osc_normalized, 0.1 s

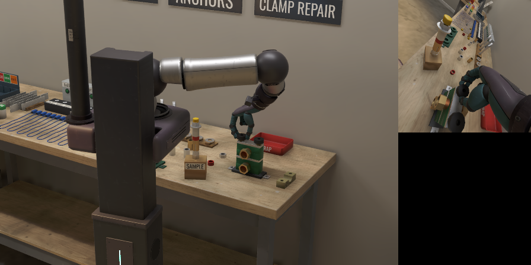R 494 -165 140, -1 0 -100, 35 94 0, 24, tips 9 27 123, 26 65 125, 7 67 125, -10 40 61, -21 39 55. Base. Camera -1503 -717 969, 88 31 -37, 34 -94 0

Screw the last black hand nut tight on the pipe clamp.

[0.002, 0.002, -0.002, -0.001, 0.004, -0.232, 0.80, 0.000, -0.015, 0.015, 0.000, 0.014, 0.009, 0.000, 0.013, 0.005, 0.000, 0.000, -0.008, 0.000, 0.000, 0.000, 0.000, 0.000, 0.000]
